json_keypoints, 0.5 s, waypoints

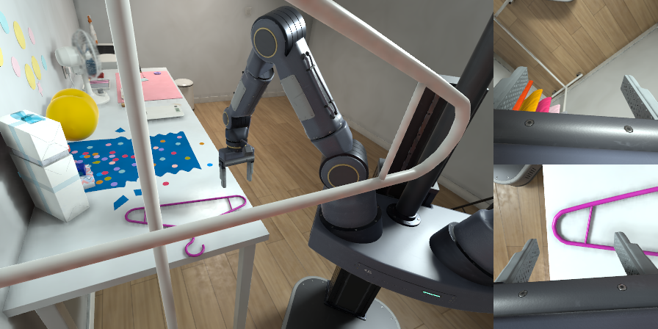R -18 -515 101, 11 10 -99, 77 -63 2, 88. L 317 201 553, 0 0 -100, 0 100 0, 110. Camera 674 -239 667, -78 -28 -55, -37 92 7
{"right": {"points": [-31.7, -527.1, 219.7, -60.0, -480.7, 99.9, 23.4, -549.2, 102.3]}, "left": {"points": [317.0, 200.4, 672.5, 316.9, 265.5, 552.6, 316.9, 135.5, 552.5]}}

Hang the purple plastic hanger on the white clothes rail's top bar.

{"right": {"points": [-41.7, -526.7, 186.8, -61.4, -473.3, 68.2, 5.1, -558.4, 68.0]}, "left": {"points": [317.1, 200.7, 672.9, 317.0, 265.8, 552.9, 317.1, 135.8, 552.8]}}
